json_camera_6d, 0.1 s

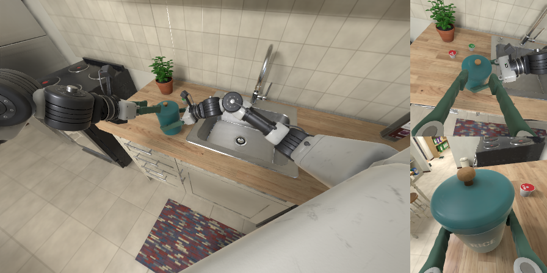R -182 -83 689, -86 14 49, 23 -75 62, 111. L -207 -112 518, 31 -22 93, 93 29 -24, 48. Camera 555, 0 -64 -77
{"right": {"position": [-0.182, -0.083, 0.689], "rotation": [-0.458, -0.646, -0.610, 0.232, -0.750, 0.620], "gripper": 0.111}, "left": {"position": [-0.207, -0.112, 0.518], "rotation": [0.215, -0.933, -0.288, 0.928, 0.287, -0.238], "gripper": 0.048}}

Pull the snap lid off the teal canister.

{"right": {"position": [-0.178, -0.074, 0.698], "rotation": [-0.458, -0.647, -0.610, 0.229, -0.748, 0.623], "gripper": 0.101}, "left": {"position": [-0.201, -0.117, 0.540], "rotation": [0.214, -0.933, -0.290, 0.928, 0.287, -0.237], "gripper": 0.048}}
